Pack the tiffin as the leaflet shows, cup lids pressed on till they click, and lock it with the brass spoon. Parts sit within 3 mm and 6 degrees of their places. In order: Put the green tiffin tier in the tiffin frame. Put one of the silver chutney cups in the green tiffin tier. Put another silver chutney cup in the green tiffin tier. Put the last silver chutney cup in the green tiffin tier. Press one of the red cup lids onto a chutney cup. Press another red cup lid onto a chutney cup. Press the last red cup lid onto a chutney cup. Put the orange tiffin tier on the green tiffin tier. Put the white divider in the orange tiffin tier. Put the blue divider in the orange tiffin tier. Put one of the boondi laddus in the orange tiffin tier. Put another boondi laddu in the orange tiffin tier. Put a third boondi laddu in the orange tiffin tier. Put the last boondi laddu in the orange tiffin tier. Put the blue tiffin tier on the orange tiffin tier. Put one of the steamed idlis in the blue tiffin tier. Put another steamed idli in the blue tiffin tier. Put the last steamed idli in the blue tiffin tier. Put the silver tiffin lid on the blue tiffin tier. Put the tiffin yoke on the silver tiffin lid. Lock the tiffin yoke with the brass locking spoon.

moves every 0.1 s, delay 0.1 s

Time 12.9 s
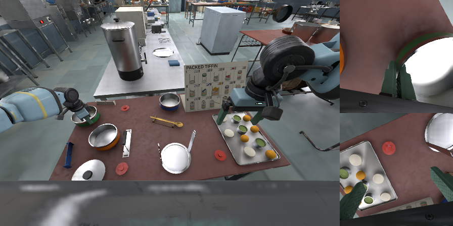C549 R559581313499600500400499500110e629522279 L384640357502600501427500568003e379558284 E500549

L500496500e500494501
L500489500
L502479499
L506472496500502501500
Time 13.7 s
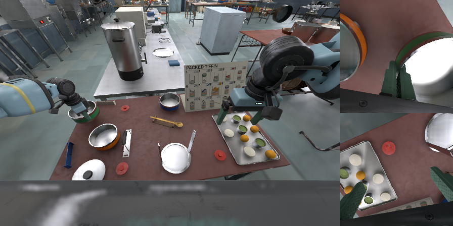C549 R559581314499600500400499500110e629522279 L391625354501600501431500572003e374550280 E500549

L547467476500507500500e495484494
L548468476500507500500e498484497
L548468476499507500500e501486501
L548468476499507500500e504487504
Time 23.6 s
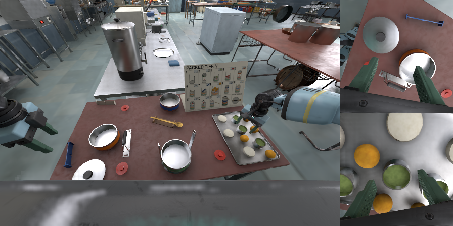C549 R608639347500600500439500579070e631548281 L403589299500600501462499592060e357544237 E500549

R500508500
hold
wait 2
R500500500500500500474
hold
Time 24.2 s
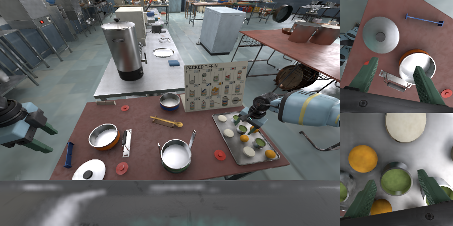C549 R608642347500600500439500579070e630551282 L403589299500600501462499592060e357544237 E500549

hold
hold
hold
hold
R500495500e501494500
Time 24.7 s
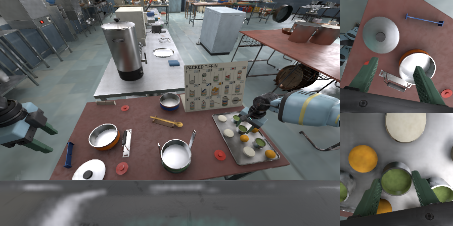C549 R608642347500600500439500579051e630551282 L403589299500600501462499592060e357544237 E500549

R500487500500500500490
R498476500500501500500
R493464501500503500500
R481460502500504500500
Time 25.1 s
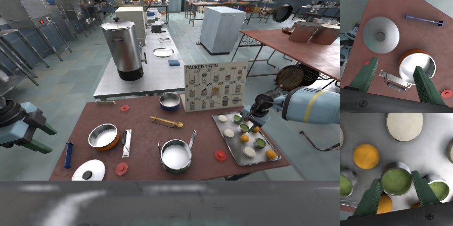C549 R608636347500600500440500580051e631547281 L403588298500600501462499592060e357544237 E500549

R463462504500505500500
R449469505500506500500e485483516
R442476504500507500500
R439481502500506500500
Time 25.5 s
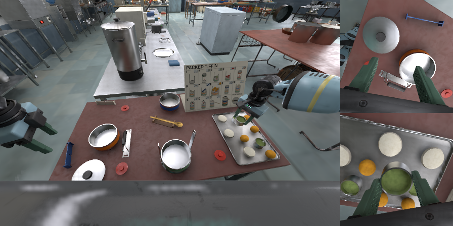C549 R593620349500600501446499584051e628540284 L403589298500600501462499592060e357544237 E500549

R439486500499506500500
R438486499500506500500e470490525
R438488497500506500500e468489524
R438489494500507501500e467491522
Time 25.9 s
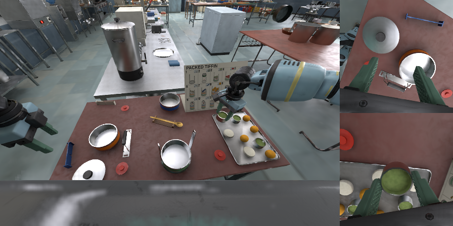C549 R566613349500600500454500589051e617536295 L403589299500600501462499592060e357544237 E500549

R438489491500507501500e465492520
R439489486500507500500e464492518
R441491481500508500500e464492515
R445490474500509500500e467491512
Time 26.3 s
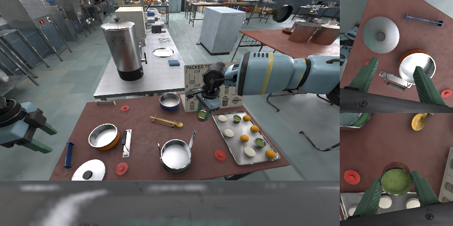C549 R542609345500600500463500593051e601532304 L403588298500600501462499592060e357544237 E500549

R450489466500510500500e471488508
R461492455500511500500e479488504
R475492447501511501500e490485499
R492502444500511501500
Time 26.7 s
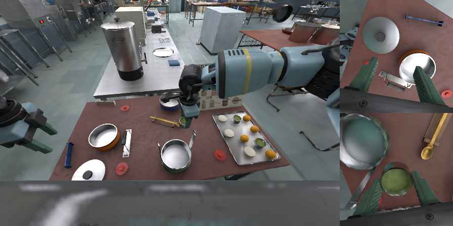C549 R517604329500600500479500598051e588527307 L403589299500600501462499592060e357544237 E500549

R506515449499510500500
R511527464499508500500
R508536482499505500500
R503536493
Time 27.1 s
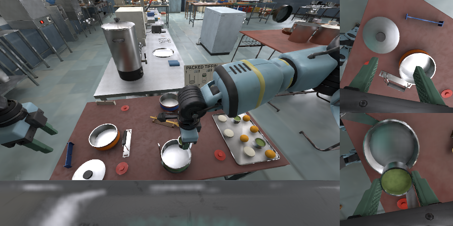C549 R517610308500600501493499600051e589526307 L403589299500600501462499592060e357544237 E500549

R501527498500501500500e496514504
R501515500e497506502
R500505500
R500501500
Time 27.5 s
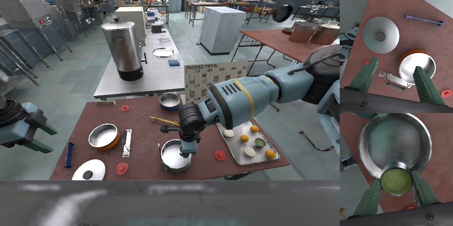C549 R518622306500600500495500600051e588533309 L403589299500600501462499592060e357544237 E500549

hold
hold
R500506500
R500513500
R500517500
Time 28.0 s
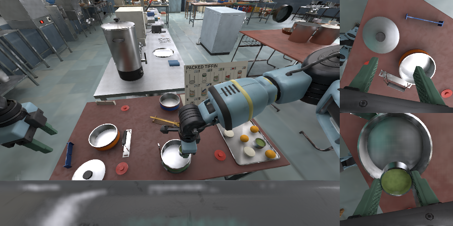C549 R518622306500600500495500600051e587534309 L403589299500600501462499592060e357544237 E500549

R500519501
R500520500
R500520500
R500518500
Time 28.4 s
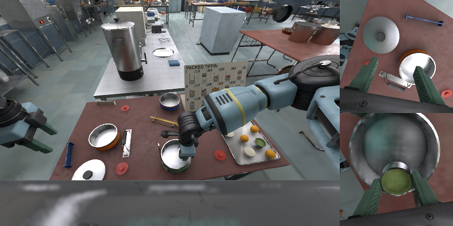C549 R518630306500600500495500600051e586539310 L403589299500600501462499592060e357544237 E500549

R500516500
R500513500e497506501
R500509500e497503501
R500505500
